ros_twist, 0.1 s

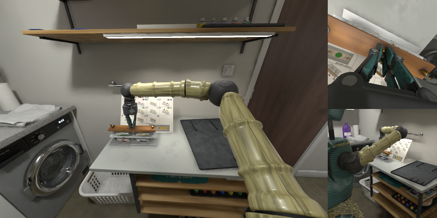R 779 78 140, 0 2 -100, 5 100 2, 12. Base. Camera 141 -17 540, 89 -16 -42, -18 -98 0

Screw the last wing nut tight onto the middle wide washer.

twist: {linear: {x: 0.000, y: 0.000, z: 0.000}, angular: {x: -0.02, y: -0.02, z: -1.99}}
gripper: {position: 0.007}
cmd_vel: {linear: {x: 0.000, y: 0.000}, angular: {z: 0.00}}
